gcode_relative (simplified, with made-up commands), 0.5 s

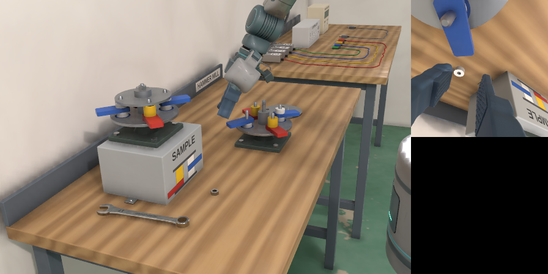R 605 -74 118, 36 24 -90, -40 91 9, 37. Camera 174 982 530, 39 -84 -39, -91 -40 -4

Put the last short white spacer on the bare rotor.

G91 G1 X67.3 Y11.4 Z-45.8 A6.8 B-12.0 C28.1 S37.2
